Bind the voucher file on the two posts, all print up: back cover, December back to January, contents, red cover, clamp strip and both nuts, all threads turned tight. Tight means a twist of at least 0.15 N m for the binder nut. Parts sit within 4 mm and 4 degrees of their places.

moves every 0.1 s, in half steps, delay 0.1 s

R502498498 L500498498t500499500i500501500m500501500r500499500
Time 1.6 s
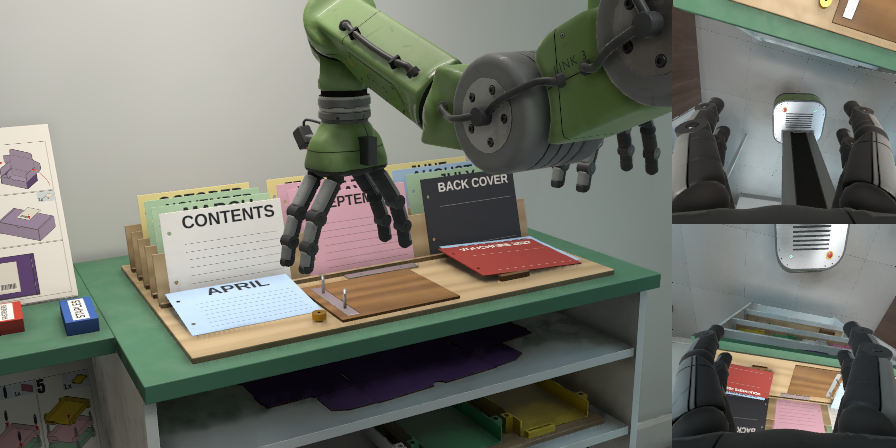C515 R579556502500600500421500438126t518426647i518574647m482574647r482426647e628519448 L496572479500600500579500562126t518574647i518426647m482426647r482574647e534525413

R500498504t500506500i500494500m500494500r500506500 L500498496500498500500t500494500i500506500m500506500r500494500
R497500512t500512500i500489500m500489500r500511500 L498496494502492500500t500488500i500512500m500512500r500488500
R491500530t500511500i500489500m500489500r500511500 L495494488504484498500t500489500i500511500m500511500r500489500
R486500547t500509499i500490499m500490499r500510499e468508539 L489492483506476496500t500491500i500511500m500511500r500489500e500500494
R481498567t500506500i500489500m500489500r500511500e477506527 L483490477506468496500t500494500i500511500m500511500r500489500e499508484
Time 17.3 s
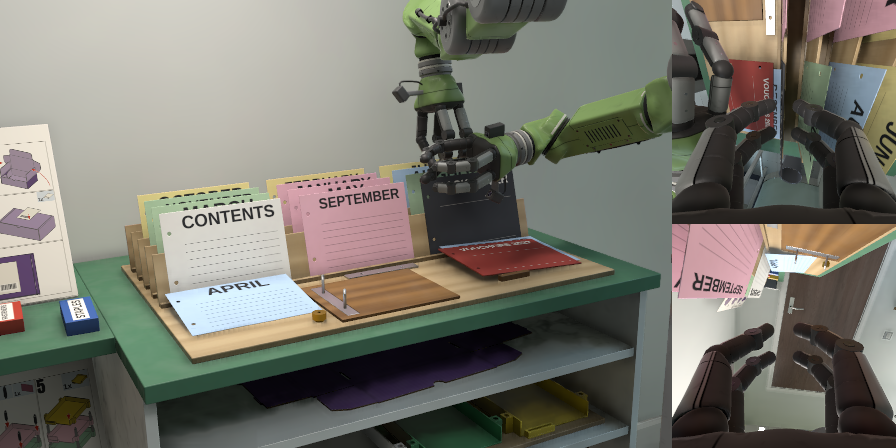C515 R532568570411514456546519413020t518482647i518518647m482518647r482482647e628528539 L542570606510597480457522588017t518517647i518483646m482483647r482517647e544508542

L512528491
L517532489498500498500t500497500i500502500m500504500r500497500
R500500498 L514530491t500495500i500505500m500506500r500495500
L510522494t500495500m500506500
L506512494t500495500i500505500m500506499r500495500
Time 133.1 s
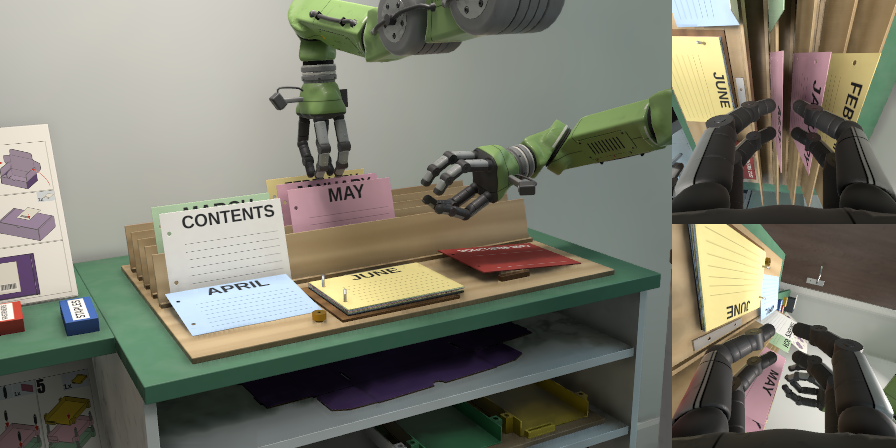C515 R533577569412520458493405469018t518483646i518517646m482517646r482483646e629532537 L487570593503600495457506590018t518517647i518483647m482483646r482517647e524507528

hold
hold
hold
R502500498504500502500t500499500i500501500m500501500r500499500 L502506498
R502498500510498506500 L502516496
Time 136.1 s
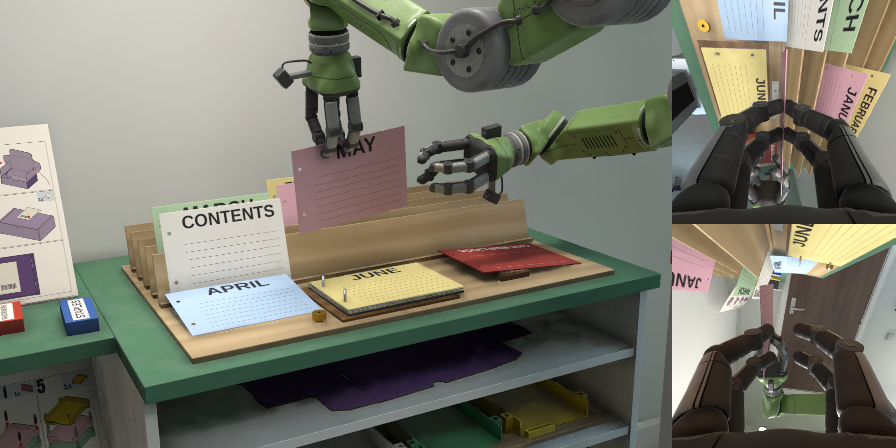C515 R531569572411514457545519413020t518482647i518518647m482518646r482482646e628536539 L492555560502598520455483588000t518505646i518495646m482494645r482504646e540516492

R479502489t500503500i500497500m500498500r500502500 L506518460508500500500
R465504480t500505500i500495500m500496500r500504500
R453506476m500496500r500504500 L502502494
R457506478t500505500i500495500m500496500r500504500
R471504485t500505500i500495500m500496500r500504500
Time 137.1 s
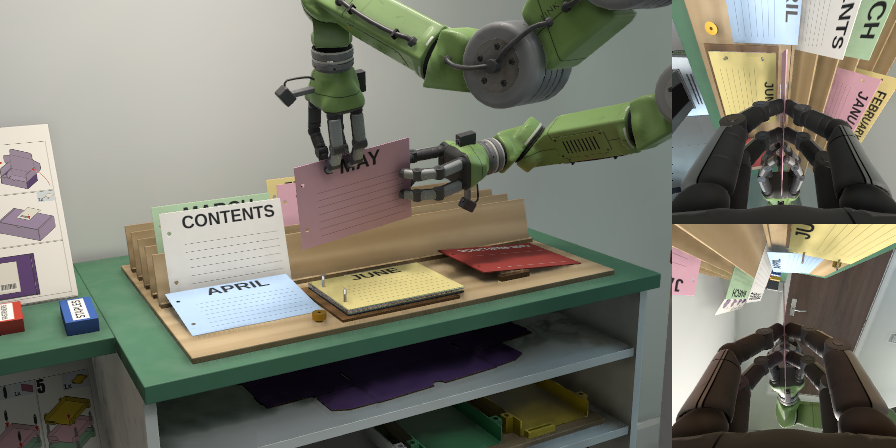C515 R520571567411514457545519413000t518494647i518508647m482509647r482492647e624535540 L494559551502597526455477586000t518505646i518495646m482494645r482504646e546520484

Rt500507496i500489495m500491496r500509496 Lt500491496i500514494m500513494r500487494
Rt500521488i500471483m500474484r500526484 Lt500501500i500500501m500500501r500501500
Rt500531479i500458468m500461469r500539469 Lt500501500i500499500m500499500
Rt500533476i500456464m500458465r500541465 Lt500501499i500499499m500499499r500501499
Rt500532477m500459466r500541466 Lt500501499i500498499m500498499r500501499
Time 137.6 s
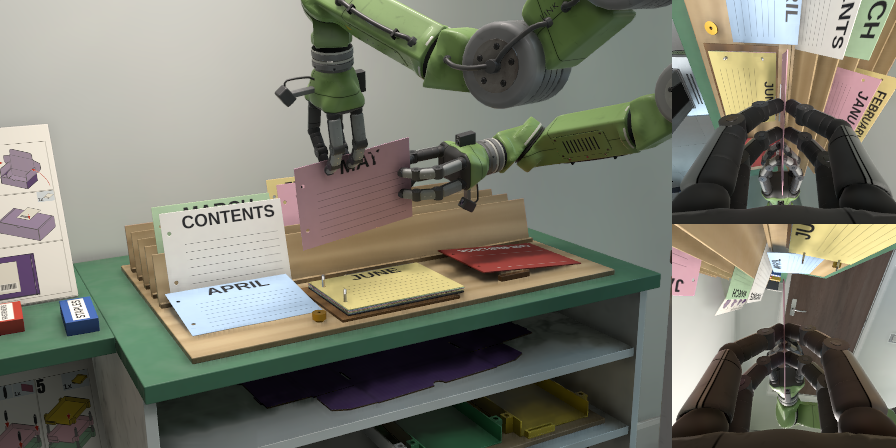C515 R520571567411514457545519413000t518495646i518506646m482506646r482495646e624535540 L494559551502597526455478586000t518507647i518493648m482492647r482507647e546520484

Rr500540467 Lt500505499i500494499m500495499r500506499
Lt500508500i500492499m500492500r500509500
Lt500506501i500494500m500495501r500507501
hold
L502498498
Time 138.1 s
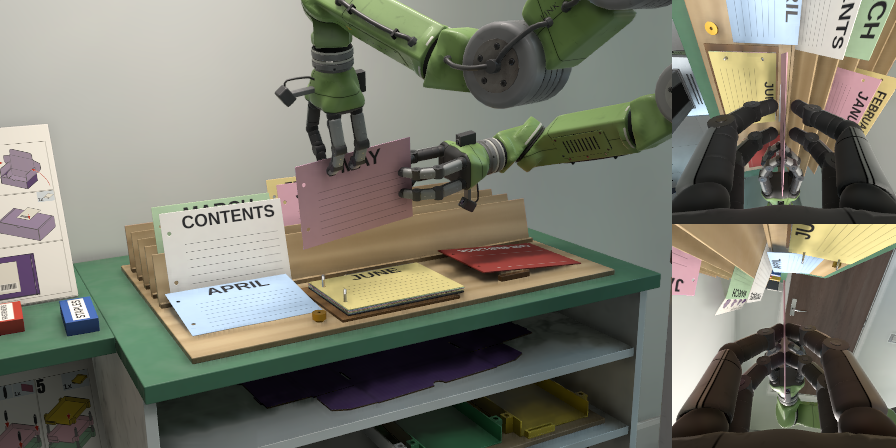C515 R520571567411514457545519413000t518496646i518506646m482505645r482495645e624535540 L494559551502597526455478586013t518514646i518486646m482485646r482514646e546520484

hold
Re500502502 Le494520506
Re500500500 Le492530508
Re500498500 L502498498t500502500i500498500m500498500r500502500e490530510
L502488496e492510506
R502498498498498500500 L500478492e496496504
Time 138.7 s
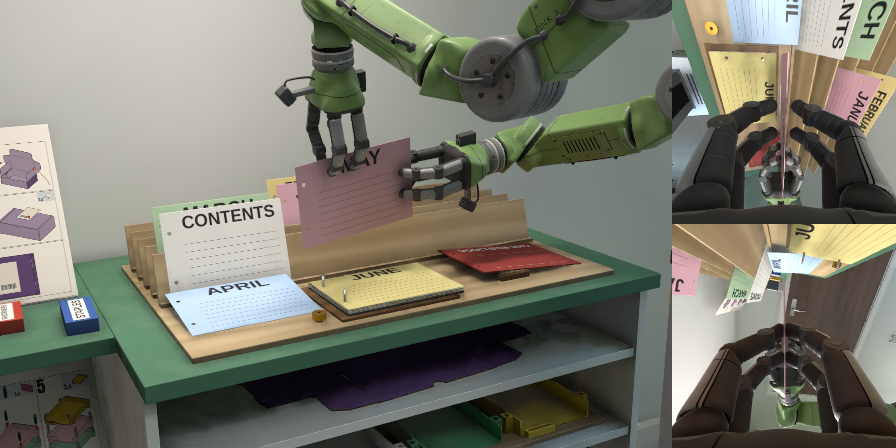C515 R520571567411514457545519413000t518496646i518506646m482505645r482495645e624535540 L494559551502597526455477586015t518515647i518484646m482485646r482515647e545525484

R502498498486500493500 L500468490506498502500e502496496
R502498500469504484500 L500464490512498505500
R502500498441510471500 L500472494514498507500
R502498498418514460500 L500484496512498505500
R502498498404516453500
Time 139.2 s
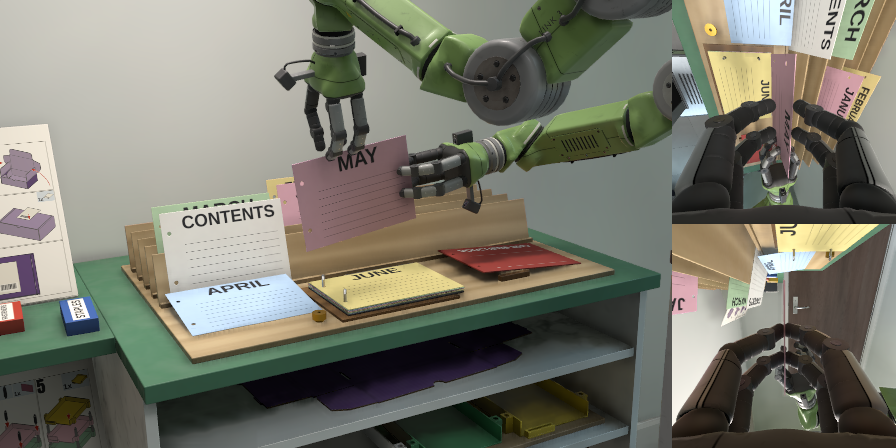C515 R520571567411514456544502410000t518496646i518506646m482505645r482495645e623534541 L493553549499595531455472585018t518517647i518483646m482483646r482517647e547525483

R502498500400516453500 L502498500502500500500
R502500500406514455500
R502500498416512460500
R508506494443510473500
R514514491469506484500
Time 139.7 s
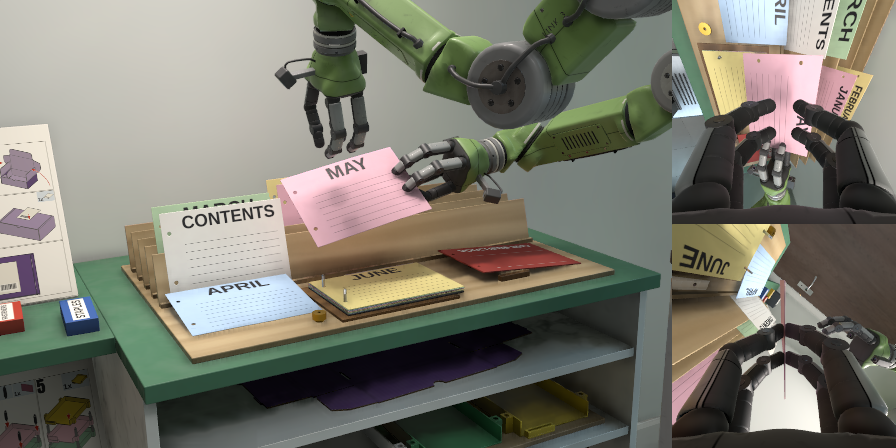C515 R520571567411514457517422439000t518496646i518506646m482505645r482495645e623531541 L493552550498594535454468583018t518517647i518483646m482483646r482517647e547526482

R525530483477504489500
R533538480473504489500
R539546476471504487500 L502500498
R539548476469504484500
R537548476469504484500
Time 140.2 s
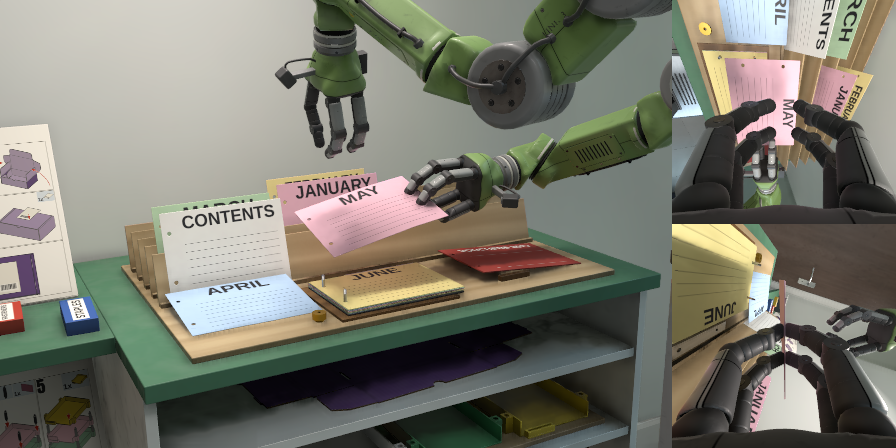C515 R525578564411514457502406467000t518496646i518506646m482505645r482495645e626532539 L493552550498594535454468583018t518517647i518483646m482483646r482517647e547526482

R537546476469504484500
R531538479477504489500
R523526485482504493500 L502498498
R512512491490502496500
hold
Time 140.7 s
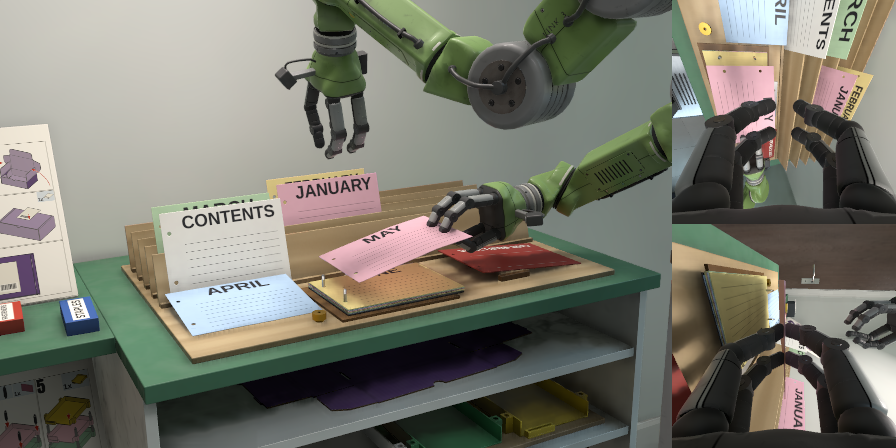C515 R534590558411514457489401492000t518496646i518506646m482505645r482495645e628534537 L493552550498594535454468583018t518517647i518483646m482483646r482517647e547526482

hold
R494498496
R490498492502500498500
R485498485502500496500
R481498483504500494500
